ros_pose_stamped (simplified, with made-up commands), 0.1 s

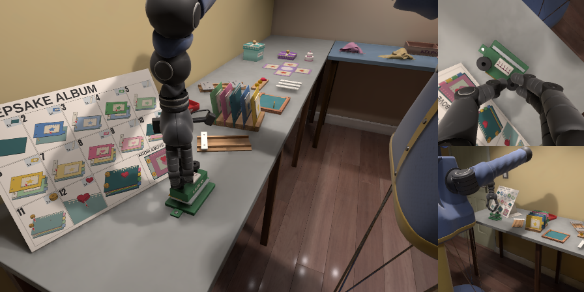R 606 113 94, -1 -1 -100, -57 82 -1, 12, tips 0 -19 176, 15 9 174, -15 22 179. Base. Camera 303 552 509, 36 -77 -54, -90 -43 1
pose: {position: {x: 0.6056, y: 0.1131, z: 0.0940}, orientation: {x: 0.301, y: -0.953, z: 0.006, w: 0.006}}
gripper: {position: 0.0116}
thumb: {thumb_x: 0.0000, thumb_y: -0.0188, thumb_z: 0.1764}
index: {index_x: 0.0152, index_y: 0.0086, index_z: 0.1740}
middle: {middle_x: -0.0152, middle_y: 0.0219, middle_z: 0.1787}
base: {forward: 0.0000, left: 0.0000, turn_left: 0.000}

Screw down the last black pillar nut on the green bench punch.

pose: {position: {x: 0.6060, y: 0.1174, z: 0.0920}, orientation: {x: 0.079, y: -0.997, z: 0.001, w: 0.002}}
gripper: {position: 0.0132}
thumb: {thumb_x: 0.0000, thumb_y: -0.0178, thumb_z: 0.1764}
index: {index_x: 0.0152, index_y: 0.0172, index_z: 0.1771}
middle: {middle_x: -0.0152, middle_y: 0.0189, middle_z: 0.1780}
base: {forward: 0.0001, left: 0.0000, turn_left: 0.000}
